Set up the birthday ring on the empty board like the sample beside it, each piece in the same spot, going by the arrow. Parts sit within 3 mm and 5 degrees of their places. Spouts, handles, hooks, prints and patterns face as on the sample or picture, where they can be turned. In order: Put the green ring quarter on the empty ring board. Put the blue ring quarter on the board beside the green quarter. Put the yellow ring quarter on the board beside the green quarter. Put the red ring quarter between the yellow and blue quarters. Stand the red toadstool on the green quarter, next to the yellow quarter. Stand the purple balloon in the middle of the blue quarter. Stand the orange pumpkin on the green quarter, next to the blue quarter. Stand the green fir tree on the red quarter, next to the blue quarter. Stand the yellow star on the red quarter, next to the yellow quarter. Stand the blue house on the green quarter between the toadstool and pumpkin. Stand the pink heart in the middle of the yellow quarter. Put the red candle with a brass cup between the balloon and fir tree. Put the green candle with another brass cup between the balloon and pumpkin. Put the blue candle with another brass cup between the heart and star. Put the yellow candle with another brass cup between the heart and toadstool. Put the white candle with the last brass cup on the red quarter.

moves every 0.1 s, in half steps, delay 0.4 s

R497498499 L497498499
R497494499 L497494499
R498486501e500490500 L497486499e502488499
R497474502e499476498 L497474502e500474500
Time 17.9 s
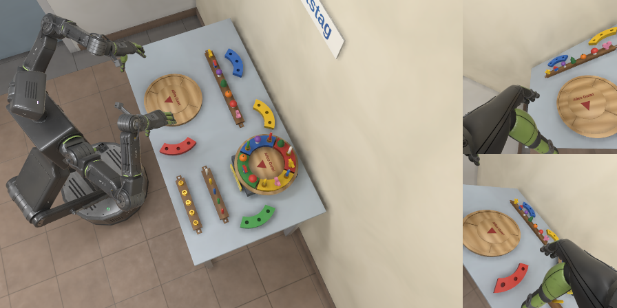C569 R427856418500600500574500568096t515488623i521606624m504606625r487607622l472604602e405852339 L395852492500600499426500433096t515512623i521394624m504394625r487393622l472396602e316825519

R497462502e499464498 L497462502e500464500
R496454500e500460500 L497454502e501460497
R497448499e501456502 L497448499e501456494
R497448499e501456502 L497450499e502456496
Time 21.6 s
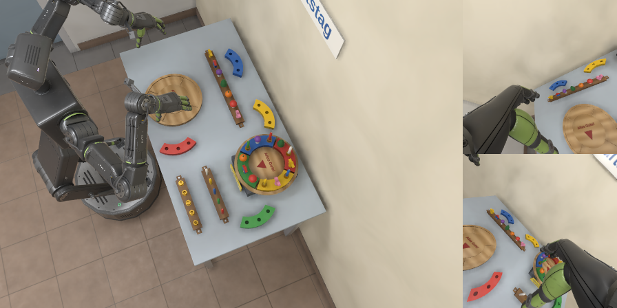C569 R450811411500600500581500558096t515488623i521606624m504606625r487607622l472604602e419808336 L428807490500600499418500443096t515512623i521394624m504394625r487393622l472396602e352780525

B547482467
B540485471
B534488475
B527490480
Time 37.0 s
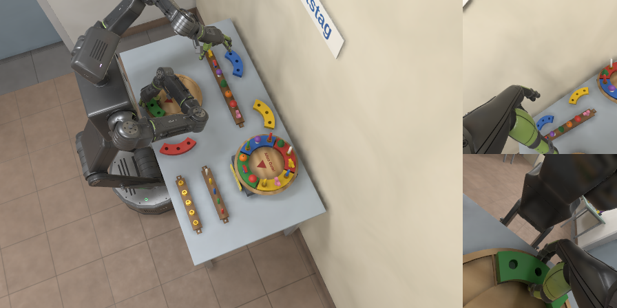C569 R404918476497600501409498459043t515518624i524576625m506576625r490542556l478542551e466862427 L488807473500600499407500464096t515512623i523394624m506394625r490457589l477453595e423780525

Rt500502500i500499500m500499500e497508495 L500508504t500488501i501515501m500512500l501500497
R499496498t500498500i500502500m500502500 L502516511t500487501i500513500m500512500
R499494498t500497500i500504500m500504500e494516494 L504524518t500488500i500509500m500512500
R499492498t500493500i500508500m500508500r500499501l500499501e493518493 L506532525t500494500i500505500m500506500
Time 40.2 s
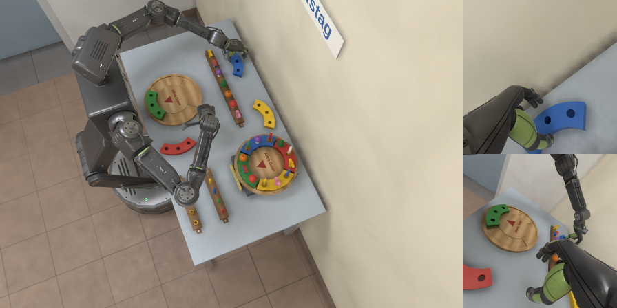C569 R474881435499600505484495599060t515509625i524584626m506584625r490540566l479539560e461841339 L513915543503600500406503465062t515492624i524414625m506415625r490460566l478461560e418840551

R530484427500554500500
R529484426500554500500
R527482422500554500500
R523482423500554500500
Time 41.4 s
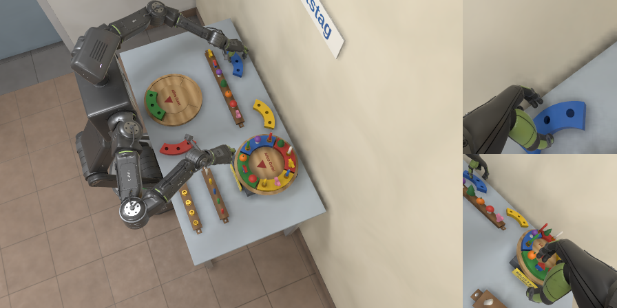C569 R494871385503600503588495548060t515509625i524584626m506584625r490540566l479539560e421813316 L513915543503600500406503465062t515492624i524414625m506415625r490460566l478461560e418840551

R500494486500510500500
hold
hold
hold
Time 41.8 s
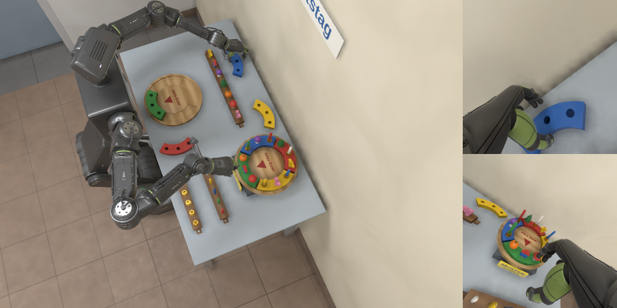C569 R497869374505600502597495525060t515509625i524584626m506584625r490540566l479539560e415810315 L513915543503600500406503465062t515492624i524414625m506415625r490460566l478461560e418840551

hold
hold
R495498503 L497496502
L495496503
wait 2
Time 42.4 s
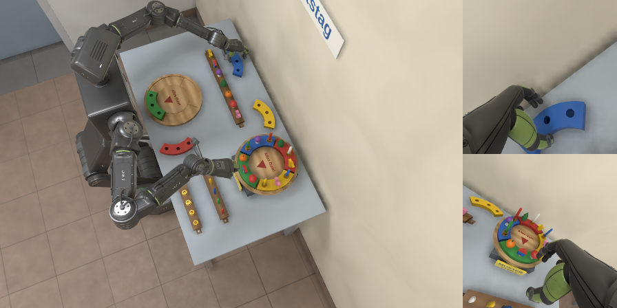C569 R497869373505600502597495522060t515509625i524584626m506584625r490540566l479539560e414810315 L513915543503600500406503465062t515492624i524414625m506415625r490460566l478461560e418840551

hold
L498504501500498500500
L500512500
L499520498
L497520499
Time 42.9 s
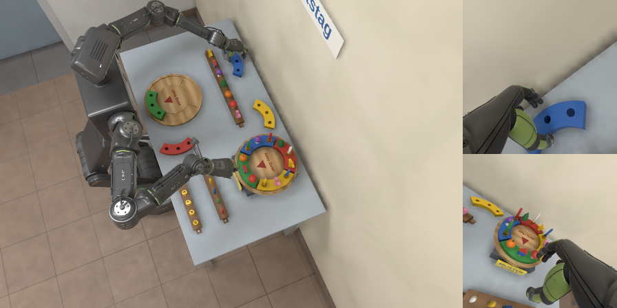C569 R497869373505600502597495523060t515509625i524584626m506584625r490540566l479539560e414810315 L513915543503600500406503465062t515492624i524414625m506415625r490460566l478461560e418840551

L498516501
R497496502 L498512501
L498508501
hold
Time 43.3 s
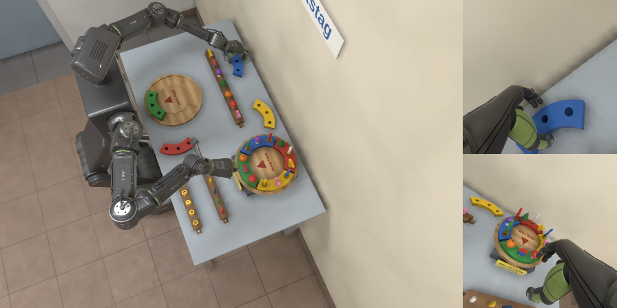C569 R497869373505600502597495523060t515509625i524584626m506584625r490540566l479539560e414810315 L513918543503600500407503464062t515492624i524414625m506415625r490460566l478461560e418842550

hold
L496496500
hold
hold
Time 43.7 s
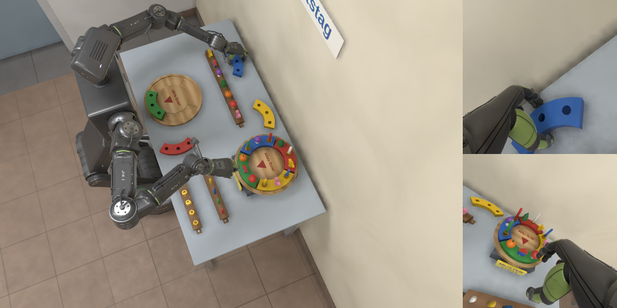C569 R497869373505600502597495523060t515509625i524584626m506584625r490540566l479539560e414810315 L513921543503600500407503464062t515492624i524414625m506415625r490460566l478461560e419844549

Lt500494500i500506500m501506500
Lt500499500i500501500m501502500
L498498501t500494500i500503500m500503500r500500499l501500499
Li500505500m500505500r500499500
Lt500496500i500505500
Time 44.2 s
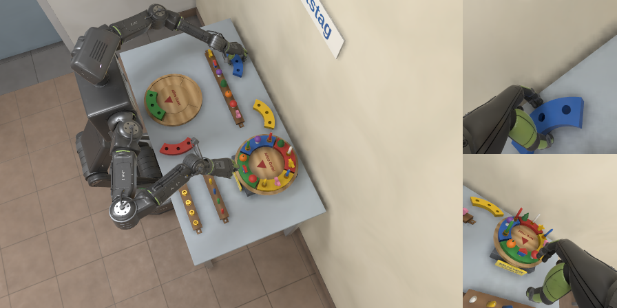C569 R497869373505600502597495523060t515509625i524584626m506584625r490540566l479539560e414810315 L513921543503600500407503464062t515492624i524415625m506415625r490460566l478461560e419844549

Lt500496500i500505500m500505500
Lt500496500i500505500m500505500
Lt500496500i500505500
Lt500496499i500502499m500502499
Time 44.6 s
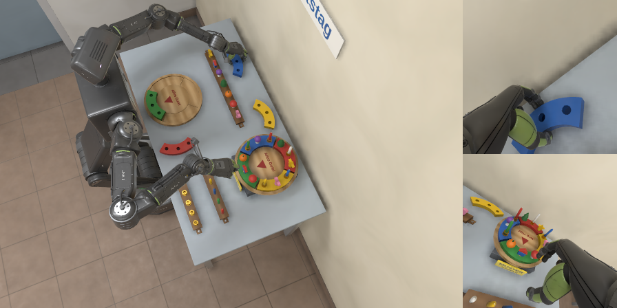C569 R497869373505600502597495523060t515509625i524584626m506584625r490540566l479539560e414810315 L513921543503600500407503464051t515486624i524420625m506421625r490460566l479461559e419844549

Lt501489498i499504499m500504498r500500497l500500498
Lt501482497i499506499m500507498
Li499507499r500500497l500500497
L498496501t501483497i499509499m500510498r500500497
L498488501t501483497r500500497l501499498
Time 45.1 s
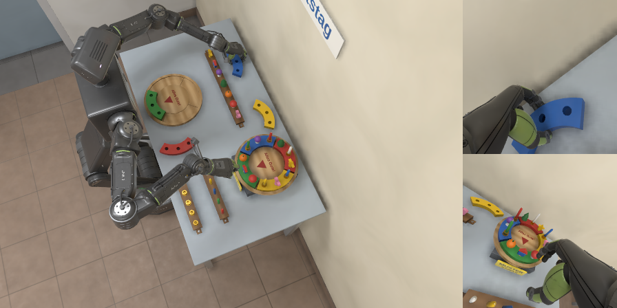C569 R497869373505600502597495523060t515509625i524584626m506584625r490540566l479539560e414810315 L513921543503600500407503464046t515485625i524424625m506424626r490459566l479461559e419844549

L498478501r500500497l501499498
L498466501r500500497l501499498
L496460500
L496460500r500499497l500500498
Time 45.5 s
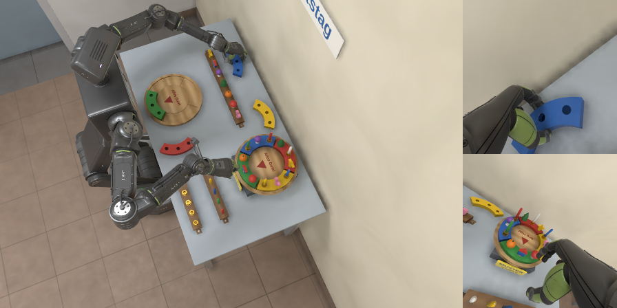C569 R497869373505600502597495523060t515509625i524584626m506584625r490540566l479539560e414810315 L513921543503600500407503464044t515483624i524424625m507424625r490459563l479461556e419844549

L498464501
L498472501
L499476498r499499498l500499499e506482501
L498486501
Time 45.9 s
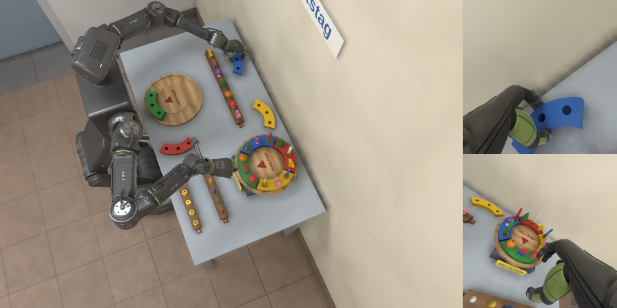C569 R497869373505600502597495523060t515509625i524584626m506584625r490540566l479539560e414810315 L513915543503600501407503464043t515483624i523425625m507425625r490459559l479460554e418841551

hold
hold
hold
B500496500
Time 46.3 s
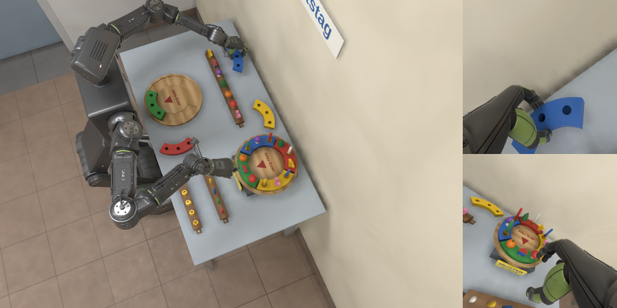C569 R497869373505600502597495523060t515509625i524584626m506584625r490540566l479539560e414810315 L513909543503600501407503464043t515483624i523425625m507425625r490458557l479460552e417837552

B500488500
B500478500
B500470500
B501463500
B501456501
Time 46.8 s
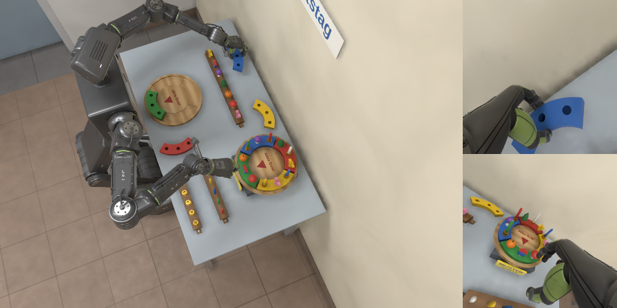C569 R497869373505600502597495523060t515509625i524584626m506584625r490540566l479539560e414810314 L513909543503600500407503464043t515483624i523425625m507425625r490458556l479459552e418837552

B500451501
B500446501
B500444500
B501443500
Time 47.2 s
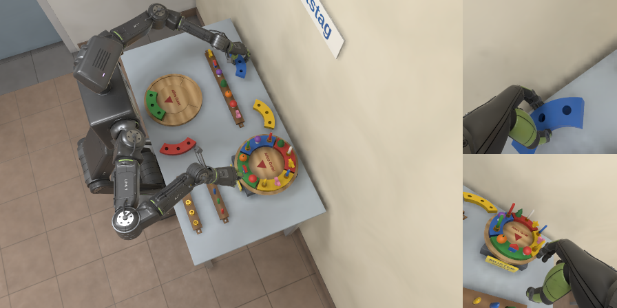C569 R501869362505600502597495523060t515509625i524584626m506584625r490540566l479539560e418810303 L517909531503600500407503464043t515483624i523425625m507425625r490458556l479459552e422837540

B501442500
B500443501
B500444501
B500448500
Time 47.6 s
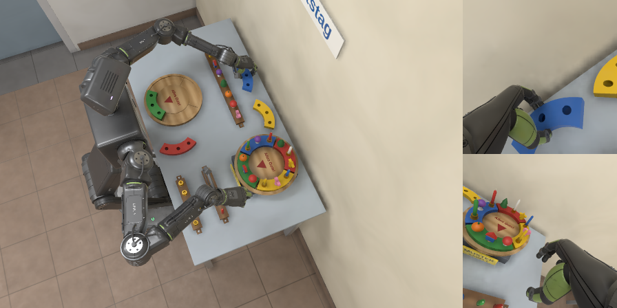C569 R510869340505600502597495523060t515509625i524584626m506584625r490540566l479539560e427810282 L526909510503600500407503464043t515483624i523425625m507425625r490458556l479459552e430837519

B500453500
B500460500
B501467501
B501475501
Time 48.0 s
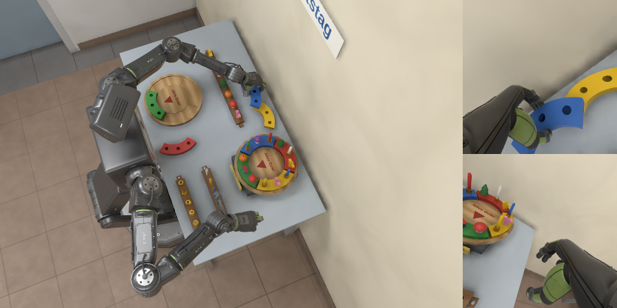C569 R520869317505600502597495523060t515509625i524584626m506584625r490540566l479539560e437810259 L535909487503600501407503464043t515483624i523425625m507425625r490458556l479459552e440837496

B500482500
B500491500
L496496500
hold
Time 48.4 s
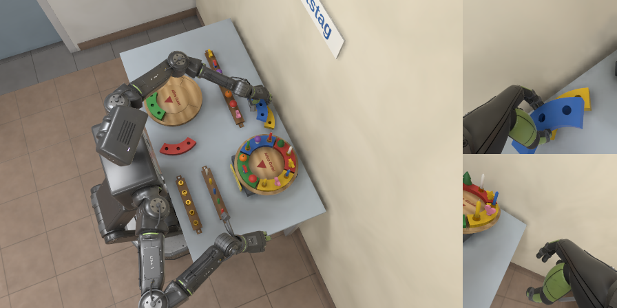C569 R527869300505600502597495523060t515509625i524584626m506584625r490540566l479539560e444810242 L542908470503600501407503464043t515483624i523425625m507425625r490458556l479459552e446837479

hold
hold
hold
hold
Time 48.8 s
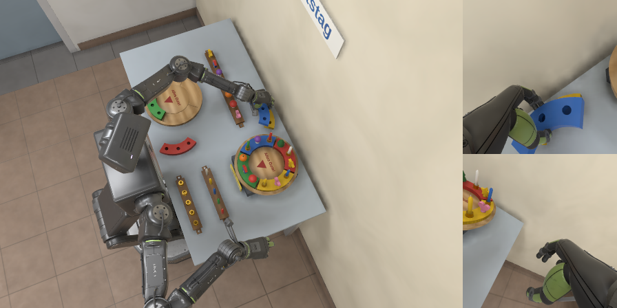C569 R529869296505600502597495523060t515509625i524584626m506584625r490540566l479539560e446810237 L544909466503600501407503463043t515483624i523425625m507425625r490458556l479459552e448837475

hold
hold
L497496502
L497488502
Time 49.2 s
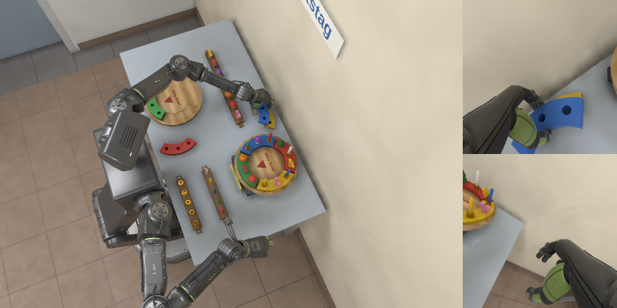C569 R529869296505600502597495523060t515509625i524584626m506584625r490540566l479539560e446810238 L544909466503600500407503463043t515483624i523425625m507425625r490458556l479459552e448837475

L497478499
R497498499 L497466499
L494462501500498500500
L472468512500490500500
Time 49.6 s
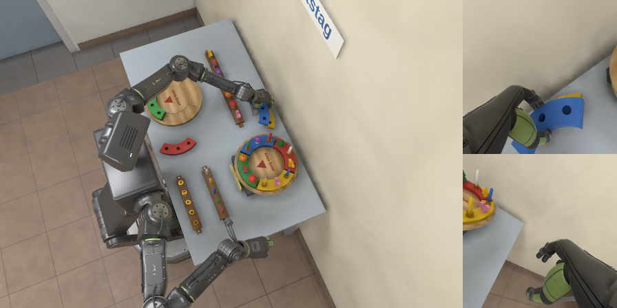C569 R529869296505600502597495523060t515509625i524584626m506584625r490540566l479539560e446810238 L544908466503600500407503464043t515483624i523425625m507425625r490458556l479459552e448837475

L443480521500480500500
L411488531500468500500
L390492540500460500500e430490546
L379494544498456501500e420490545
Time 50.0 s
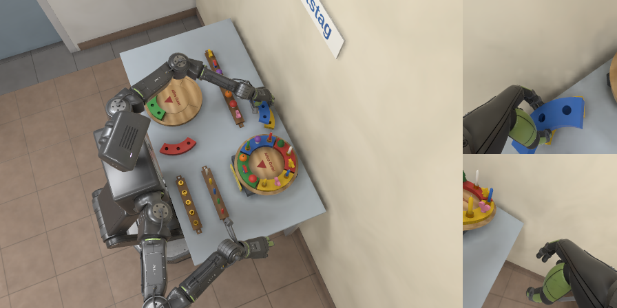C569 R529869296505600502597495523060t515509625i524584626m506584625r490540566l479539560e446810238 L544903466503600501407503463043t515483624i523425625m507425625r490458556l479459552e447834476

L375494545498456501500e417490540
L376496544498454501500e417494533
L376496544500454500500e420492526
L376496544501454502500
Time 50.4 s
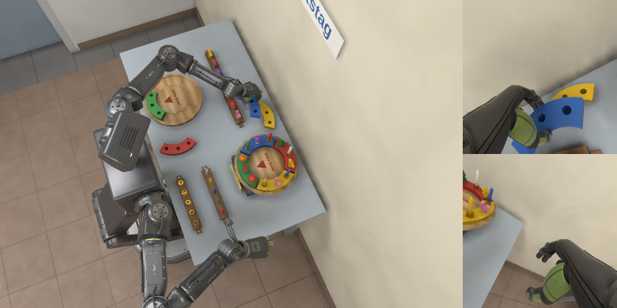C569 R529869296505600502597495523060t515509625i524584626m506584625r490540566l479539560e446810238 L527900473503600501417503444043t515483624i523425625m507425625r490458556l479459552e435832485

L375496545499454503500
L375496545499454503500t500483497i500508499m499509498r500499499l500499499
L375496545499454503500
L376496544498454501500
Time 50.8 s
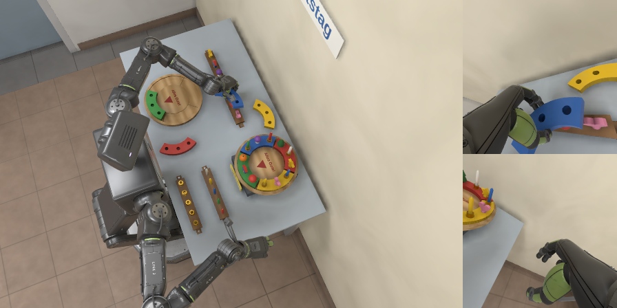C569 R529869296505600502597495523060t515509625i524584626m506584625r490540566l479539560e446810238 L500899482503600502441503419043t515483624i523425625m507425625r490458556l479459552e417830493

L375496545498454501500
L375496545499454503500
L375498545499454503500
L378506542498454501500
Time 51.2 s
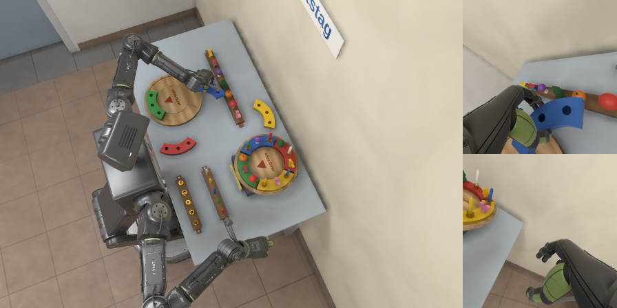C569 R529869296505600502597495523060t515509625i524584626m506584625r490540566l479539560e446810238 L474898493502600502472503404043t515483624i524425625m506424625r490457556l478458551e397829496

L382514540500456500500
L396524536501462502500
L416534531501468502500
L443540521500478500500
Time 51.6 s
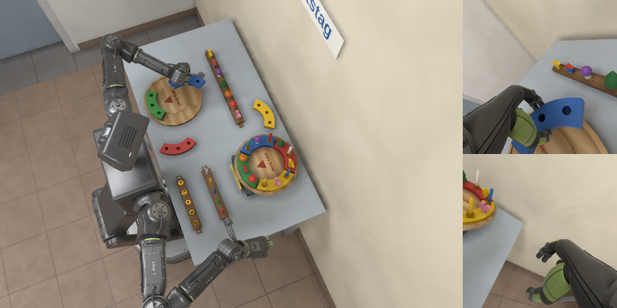C569 R528869296505600502597495523060t515509625i524584626m506584625r490540566l479539560e446810238 L447898503501600502506502400043t515483624i524425625m506424625r490457555l478458551e377827494

L463542513500486500500
L483536506
L494530501499496503500
L500524500
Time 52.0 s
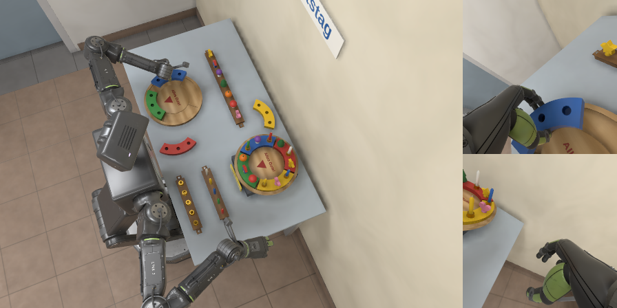C569 R528869296505600502597495523060t515509625i524584626m506584625r490540566l479539560e446810238 L424903511500600502535502406043t515483624i524425625m506424625r490457555l478458551e363825489

L502518499500500500500t501484498
L500508500
hold
Lt501484497i499507499m500508498
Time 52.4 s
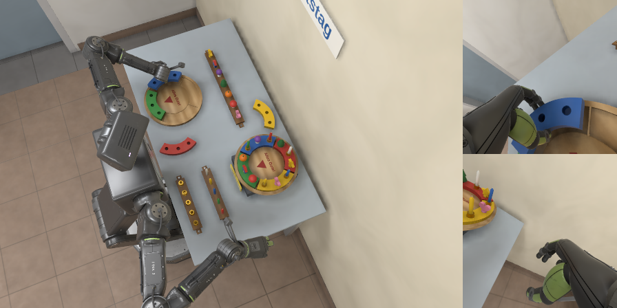C569 R528869296505600502597495523060t515509625i524584626m506584625r490540566l479539560e446810238 L419912513500600502541502409043t515483624i524425625m506424625r490457555l478458551e364825490

Lt501485497i499506499
Lt501486498m500507498
hold
L503498498
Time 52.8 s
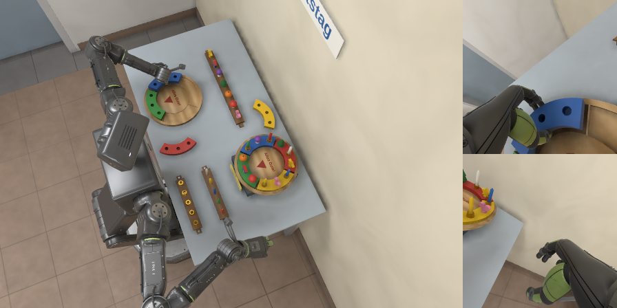C569 R528869296505600502597495523060t515509625i524584626m506584625r490540566l479539560e446810238 L419914513500600502541502409043t515483625i524425625m506425625r490457555l478458551e365826490

Lt502485498
Lm500508498
hold
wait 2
L501500497501502497500
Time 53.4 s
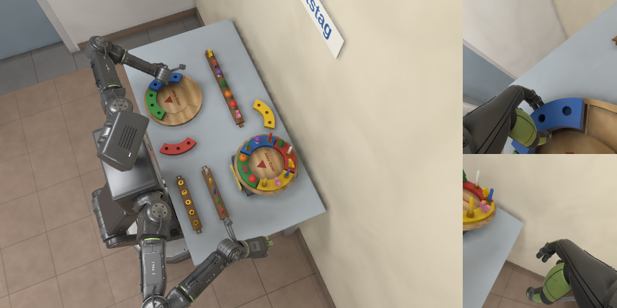C569 R528869296505600502597495523060t515509625i524584626m506584625r490540566l479539560e446810238 L419914513500600502541502409044t515484625i524425625m506425625r490457555l478458551e366826490

L500504496
L498508497
L500508500
L500508500
L500508500
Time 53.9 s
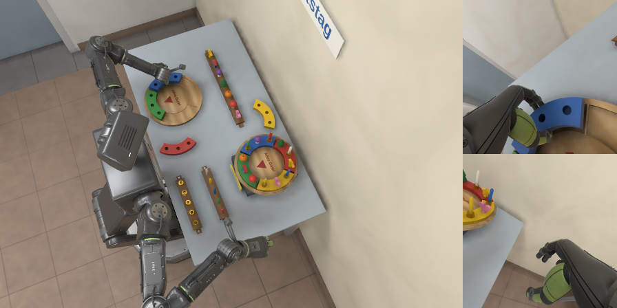C569 R528869296505600502597495523060t515509625i524584626m506584625r490540566l479539560e446810238 L420915513501600502541502409044t516483625i524425625m506425625r490457555l478458551e365826490

L500510500
L500506500t500485497
hold
L500498500
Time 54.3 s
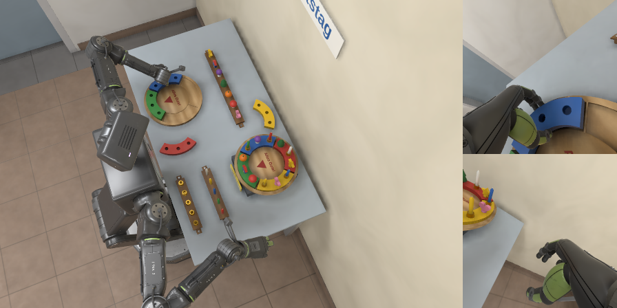C569 R528869296505600502597495523060t515509625i524584626m506584625r490540566l479539560e446810238 L419917512501600502541502409044t516483625i524425625m506425625r490457555l478458551e366826491

L500498500
hold
hold
hold
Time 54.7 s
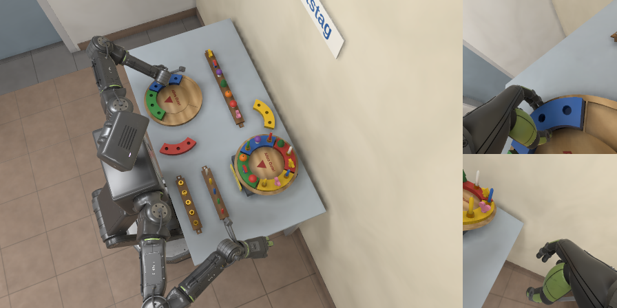C569 R528869296505600502597495523060t515509625i524584626m506584625r490540566l479539560e446810238 L419918512501600502541502409044t515483624i524425625m506425625r490457555l478458551e367826491

hold
Lt500491499i500504500m500504499
L500496500t500499500i500501500m500501500
L500494500t500502500i500498500m500498500
L500492500t500504500i500496500m500496500
L502486499t500508500i500490500m500490500r500501502l500501501
L500478500t500508500r500501504l500501503
L500470500t500504500r500502507l501503504
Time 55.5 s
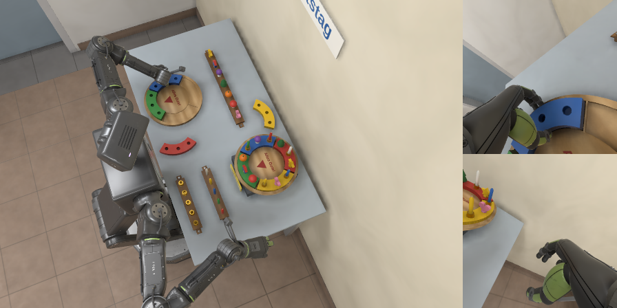C569 R528869296505600502597495523060t515509625i524584626m506584625r490540566l479539560e446810238 L419918512501600502541502409045t515484624i524424626m507424625r490457555l478458551e367826491

L502462499i500499500l501502505
L513452494500504500500l500501502
L530444491500510500500r500500502l500500502
L563444480500522500500r500500502l500500502
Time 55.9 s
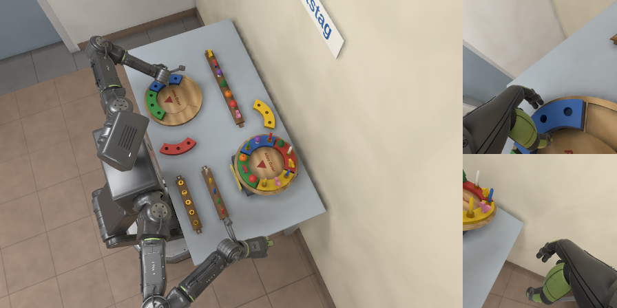C569 R528869296505600502597495523060t515509625i524584626m506584625r490540566l479539560e446810238 L419915512501600502541502409060t515491624i524416626m507416626r490458557l478459552e365826490

L592452469500530500500r500500502
L612466464500536500500r500500502
L618482460498538501500r500500502l501500502
L620492461500540500500
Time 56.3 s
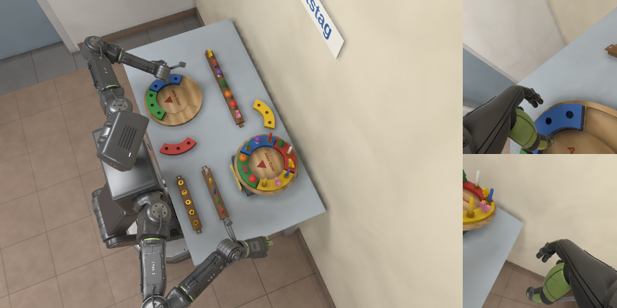C569 R528869296505600502597495523060t515509625i524584626m506584625r490540566l479539560e446810238 L422905511501600502537502407063t515492624i524415626m507414626r490459563l478461556e362824489

L618496460500540500500
L618498460500540500500e594510512
L618500460502540499500
L620500459502540499500
